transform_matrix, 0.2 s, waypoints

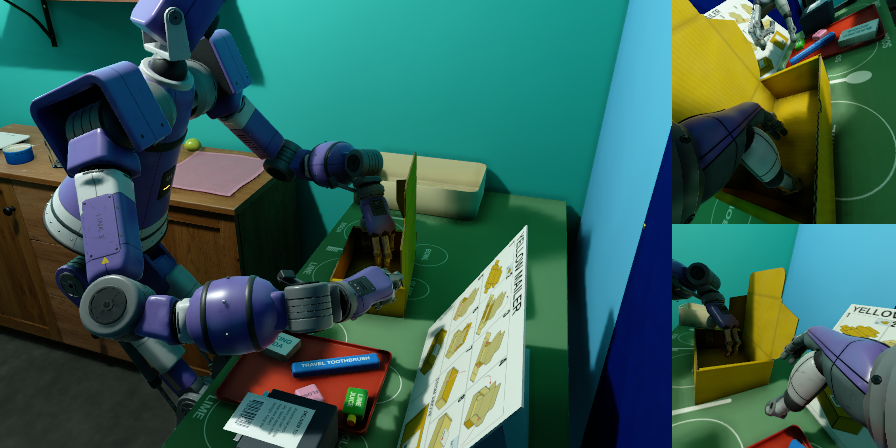R 530 -154 869, 1 58 -82, 66 61 44, 70, tips 15 4 125, 23 90 125, 6 89 126, -10 41 66. L 484 114 797, -1 1 -100, -55 83 1, 70, tips 15 -4 125, 24 -89 126, 7 -89 126, -10 -40 66. Base. Camera 679 -955 1461, -23 85 -47, 97 25 -2
right matrix: -0.749 0.662 0.011 0.530 0.546 0.608 0.576 -0.154 0.375 0.437 -0.817 0.869; gripper: 0.070; thumb: 0.015 0.004 0.125; index: 0.023 0.090 0.125; middle: 0.006 0.089 0.126; ring: -0.010 0.041 0.066
left matrix: -0.833 -0.554 -0.007 0.484 -0.554 0.833 0.007 0.114 0.002 0.010 -1.000 0.797; gripper: 0.070; thumb: 0.015 -0.004 0.125; index: 0.024 -0.089 0.126; middle: 0.007 -0.089 0.126; ring: -0.010 -0.040 0.066
base: 0.000 0.000 0.000

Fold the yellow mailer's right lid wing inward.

right matrix: -0.711 0.703 0.023 0.566 0.564 0.550 0.616 -0.154 0.420 0.451 -0.788 0.870
left matrix: -0.832 -0.554 -0.005 0.484 -0.554 0.832 0.004 0.114 0.001 0.006 -1.000 0.775; middle: 0.007 -0.090 0.126; ring: -0.010 -0.041 0.067
